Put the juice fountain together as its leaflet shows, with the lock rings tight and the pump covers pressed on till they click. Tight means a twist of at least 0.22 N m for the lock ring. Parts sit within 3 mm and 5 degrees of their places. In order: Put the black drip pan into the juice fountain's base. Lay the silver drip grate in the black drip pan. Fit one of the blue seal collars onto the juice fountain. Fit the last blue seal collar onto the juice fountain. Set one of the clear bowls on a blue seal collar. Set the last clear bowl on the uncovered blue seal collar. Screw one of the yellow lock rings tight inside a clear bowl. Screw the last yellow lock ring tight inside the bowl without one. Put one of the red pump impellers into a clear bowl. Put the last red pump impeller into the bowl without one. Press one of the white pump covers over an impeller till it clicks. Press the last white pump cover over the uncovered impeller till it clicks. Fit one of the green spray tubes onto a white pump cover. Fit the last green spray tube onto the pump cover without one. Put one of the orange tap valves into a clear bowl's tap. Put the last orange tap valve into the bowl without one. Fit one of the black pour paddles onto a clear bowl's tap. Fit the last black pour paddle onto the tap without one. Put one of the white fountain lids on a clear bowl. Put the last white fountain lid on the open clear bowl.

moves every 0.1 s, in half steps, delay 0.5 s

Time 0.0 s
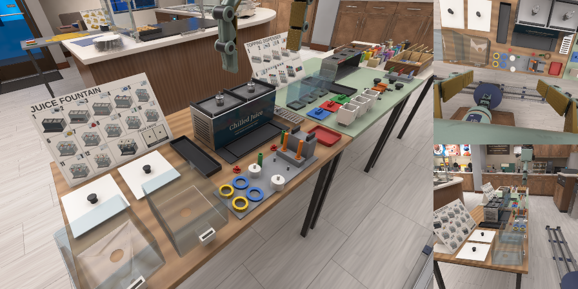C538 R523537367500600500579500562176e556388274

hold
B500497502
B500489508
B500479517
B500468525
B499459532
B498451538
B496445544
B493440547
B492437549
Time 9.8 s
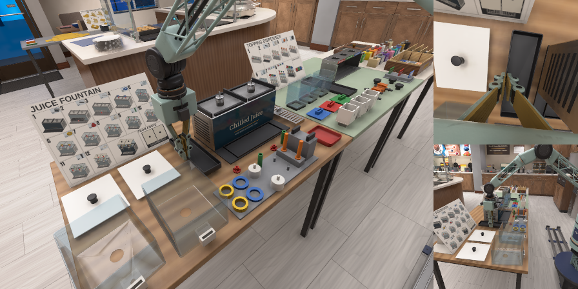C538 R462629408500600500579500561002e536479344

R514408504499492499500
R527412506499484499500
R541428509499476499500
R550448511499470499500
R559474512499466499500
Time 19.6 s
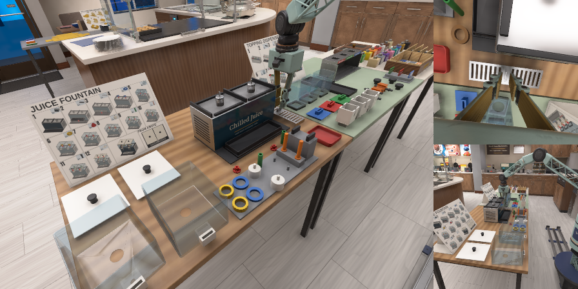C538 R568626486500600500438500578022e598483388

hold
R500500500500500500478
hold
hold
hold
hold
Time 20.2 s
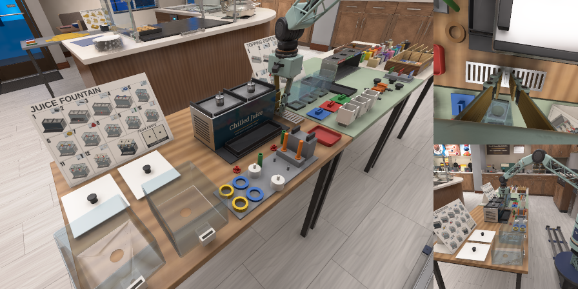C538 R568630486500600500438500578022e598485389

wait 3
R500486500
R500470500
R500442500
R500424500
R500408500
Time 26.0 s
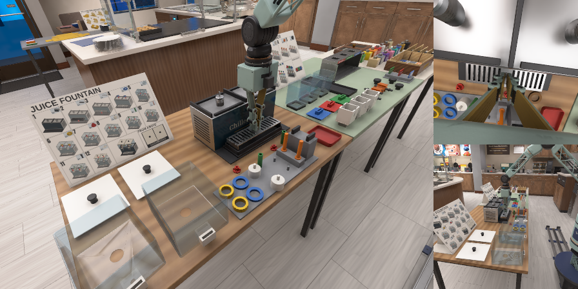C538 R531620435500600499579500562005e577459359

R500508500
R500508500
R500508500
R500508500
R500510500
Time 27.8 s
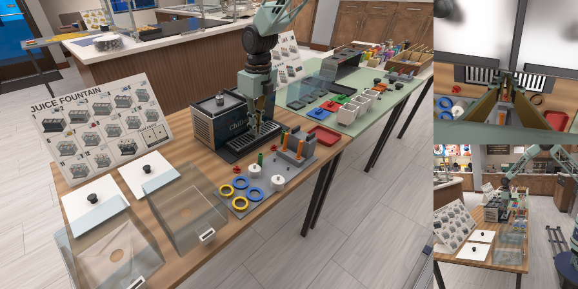C538 R531626435500600499579500562005e576461361

R500492500
R499480499
R499466493500498500500
R497458484500494500540
R488464462500486500540
R478476439500478500540
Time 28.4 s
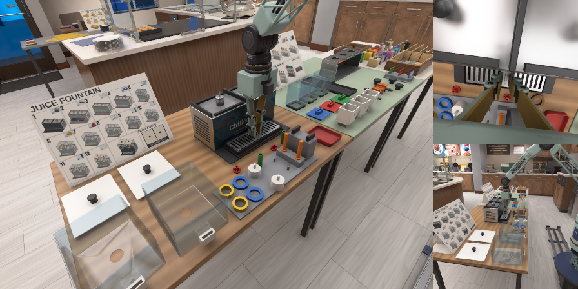C538 R531626435500600499579500562018e576461361

R473490419499470499539
R468498408499466499500
R467504403499464499500
R469506402497464500500
R470508403497464500500
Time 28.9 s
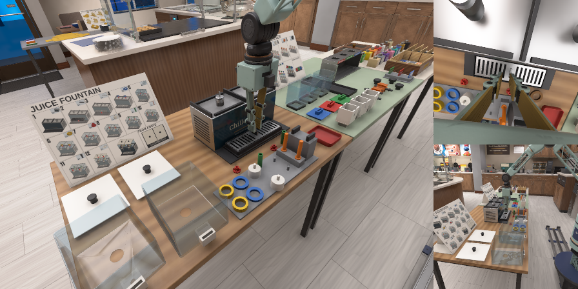C538 R530617429500600500574500568028e577455355

R469508405497464500500
R467506403497464500500
R469508405496466501500
R472512415496470501500
R478516434496476501500
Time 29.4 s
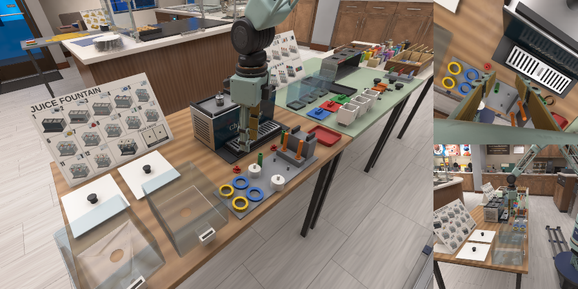C538 R521617403500600501548499588061e572447341

R487518458494484500500
R494516481
R497510494497498500500
hold
R500498500499500501500
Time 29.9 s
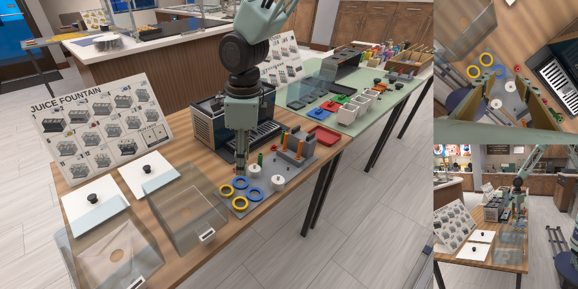C538 R513620378500600502517498598061e566442327

hold
hold
R499506501
R500514500
R500526500
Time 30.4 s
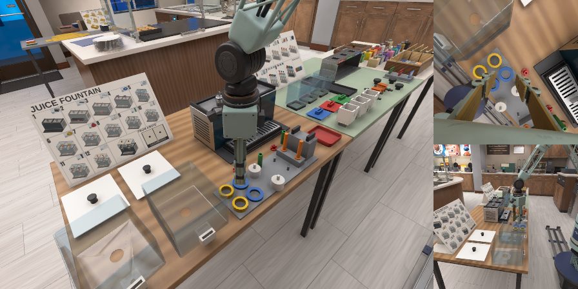C538 R512622374501600501512499599061e563443326

R500532500
R501534501
R503530500
R501520499
R500512497
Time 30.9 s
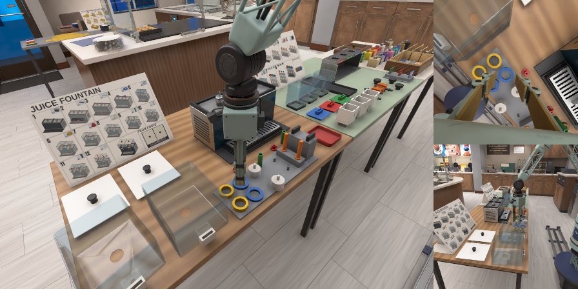C538 R512624374500600500512500599061e562444327

R500506500
hold
hold
R500498500500500500483
hold
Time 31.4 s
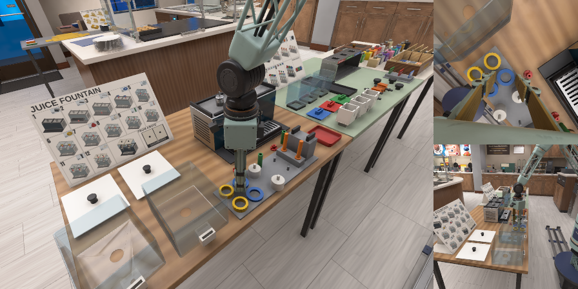C538 R512632374500600500512500599061e559448330

hold
hold
hold
hold
R500492500
R500482500
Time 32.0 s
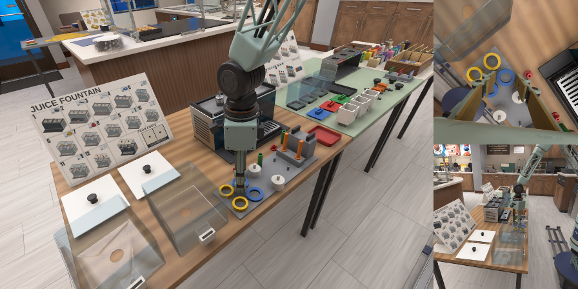C538 R512632374500600500512500599056e559448331

R500468500
R500456500
R504446510500502500500
R504446526500506500500
R509448549497512500500
R513446569499516499500
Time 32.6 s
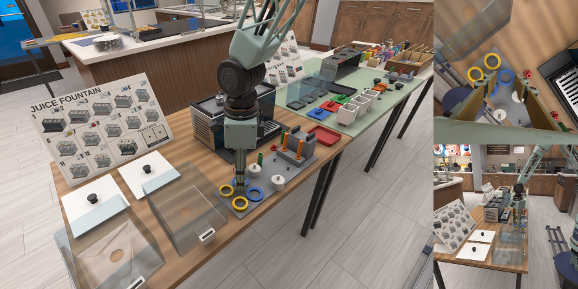C538 R512630374500600500512500599053e560447330

R518448583499520499500
R518448589500522500500
R517450592501520499500
R517448592501520499500
R517448592504522499500
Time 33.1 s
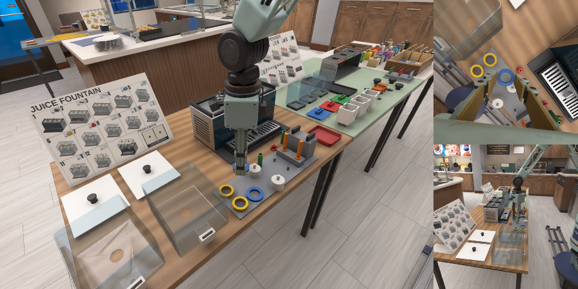C538 R513616380500600500517500599053e567441327

R519448590504522499500
R519448590504520499500
R519450593501520499500
R519452593501522499500
R517456594501522499500
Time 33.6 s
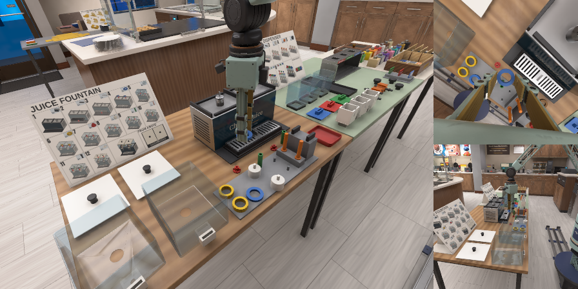C538 R517601404500600498535502594053e575441335

R519462596503522500500
R520466600504524499500
R520468600503524500500
R518474599503522500500
R519492596503522500500
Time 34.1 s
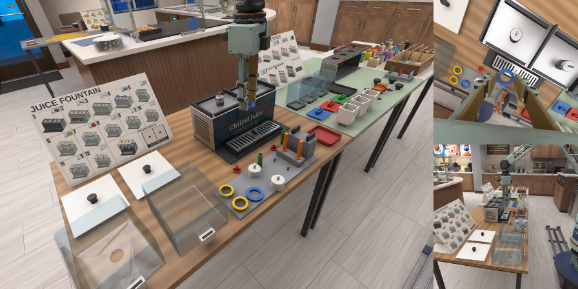C538 R523587428500600499553501585053e580445344

R516508587504520499500
R512528564504514499500
R508538542504510499500
R505534520
R500522506
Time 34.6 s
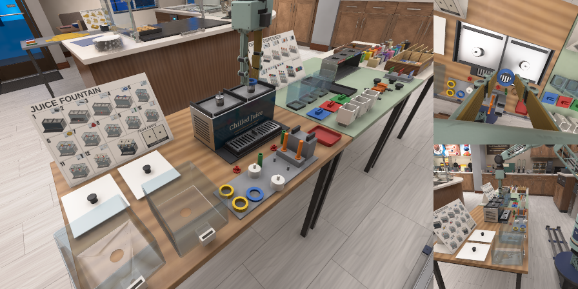C538 R528576455500600498570501571053e582456358

hold
R499504499
hold
hold
hold
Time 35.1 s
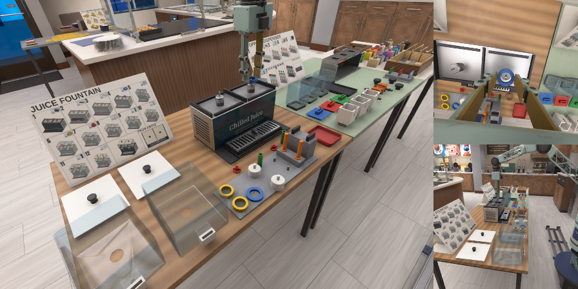C538 R531583470501600498578500562053e582467369

R501504501
R501510501
R499512501
R500510500
R500510500
R500512500
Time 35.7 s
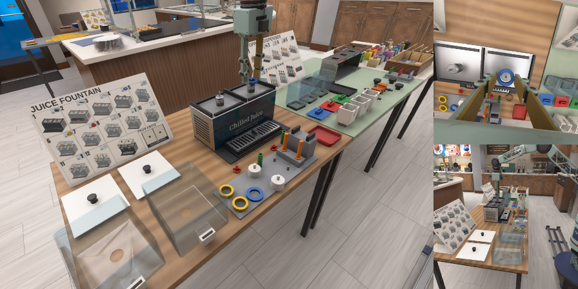C538 R531584470501600500578500562053e582467369

R500510500
R500510500
R500510500
R500510500
R500510500
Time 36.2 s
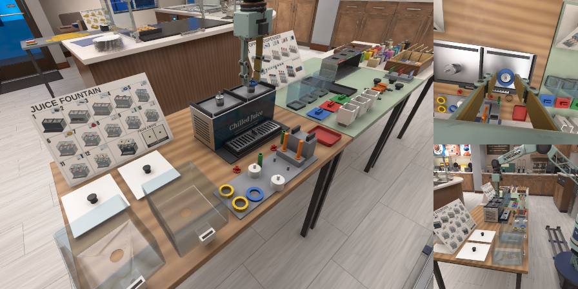C538 R531586470501600500578500562053e581468370

R500510500
R500510500
R500510500
R500512500
R500510500
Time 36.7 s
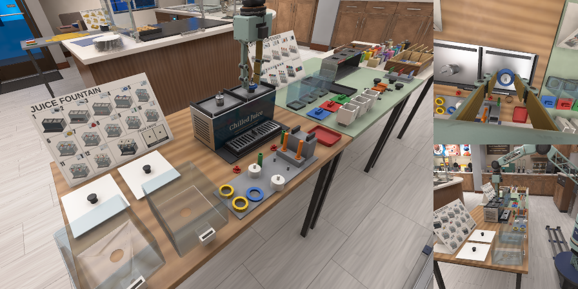C538 R531589470501600500578500562053e581468370

R500510500
R500510500
R500510500
R500510500
R500500500
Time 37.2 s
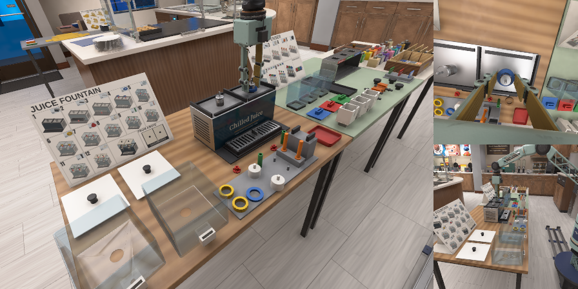C538 R531592470501600499578500562053e581469371

hold
hold
hold
hold
hold
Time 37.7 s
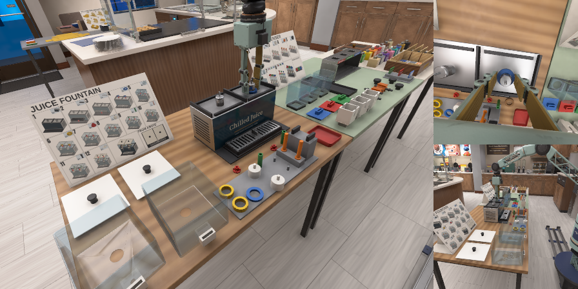C538 R531594470500600500578500562053e581470371

R500500500500500500510
R500500500500500500509
hold
hold
hold
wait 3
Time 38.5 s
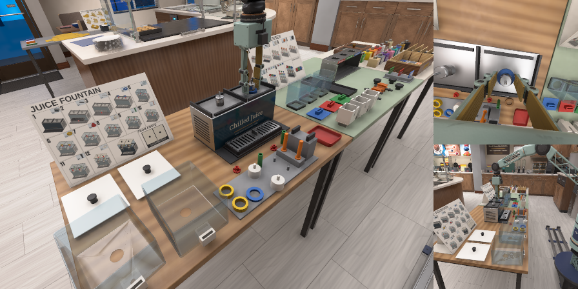C538 R531594470501600500578500562053e581470371

R499490501
R500478500
R499460496
R499448490500498500500
R499438474500494500500
R497440457500488500500
R494460436500482500500
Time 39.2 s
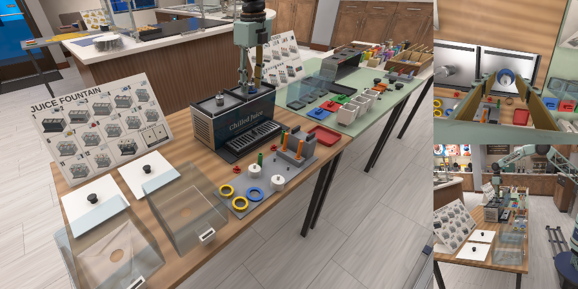C538 R531593470501600500578500562062e581470371

R493488417497478500500
R493516408497476500500
R491530406497476500500
R491538406499476499500
R493542405496476498500
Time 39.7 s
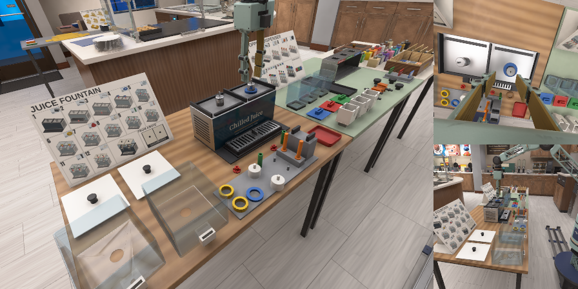C538 R530578463500600501574500567062e583461364

R493540405496476498500
R493542408497476500500
R493540405497476500500
R493540405497476500500
R491542406497474500500
